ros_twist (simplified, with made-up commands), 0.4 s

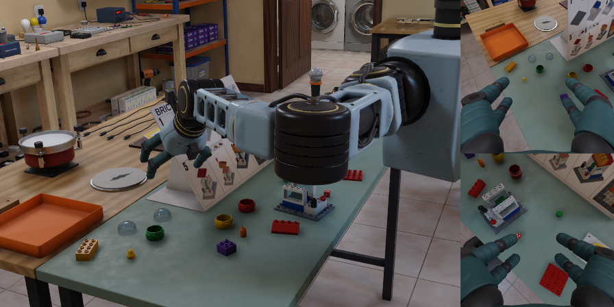R 449 -224 123, 29 44 -85, 83 -55 0, 53, tips 19 -35 120, 19 35 122, -19 36 124, -19 -35 124. L 441 357 260, 66 -22 -72, -32 -95 0, 85, tips 19 51 131, 19 -50 131, -19 -50 131, -19 50 131. Base. Camera -382 1065 669, 64 -68 -35, -74 -67 -4

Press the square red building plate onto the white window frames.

right_twist: {linear: {x: 0.012, y: -0.137, z: -0.039}, angular: {x: -0.02, y: 0.01, z: -0.68}}
right_gripper: {position: 0.059}
right_thumb: {thumb_x: 0.000, thumb_y: 0.000, thumb_z: 0.000}
right_index: {index_x: 0.000, index_y: 0.000, index_z: 0.000}
right_middle: {middle_x: 0.000, middle_y: 0.000, middle_z: 0.000}
right_ring: {ring_x: 0.000, ring_y: 0.000, ring_z: 0.000}
left_twist: {linear: {x: 0.000, y: 0.000, z: 0.000}, angular: {x: 0.00, y: 0.00, z: 0.00}}
left_gripper: {position: 0.085}
left_thumb: {thumb_x: 0.000, thumb_y: 0.000, thumb_z: 0.000}
left_index: {index_x: 0.000, index_y: 0.000, index_z: 0.000}
left_middle: {middle_x: 0.000, middle_y: 0.000, middle_z: 0.000}
left_ring: {ring_x: 0.000, ring_y: 0.000, ring_z: 0.000}
cmd_vel: {linear: {x: 0.000, y: 0.000}, angular: {z: 0.000}}
